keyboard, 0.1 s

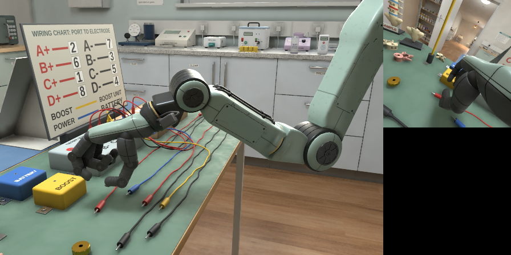R -186 311 599, -28 95 -17, -96 -26 13, 13, tips 22 34 128, 23 79 130, 8 53 90, -13 48 79. Base. Camera 1084, 0 30 95, 100 -1 0

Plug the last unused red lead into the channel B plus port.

> k3 e5 l1
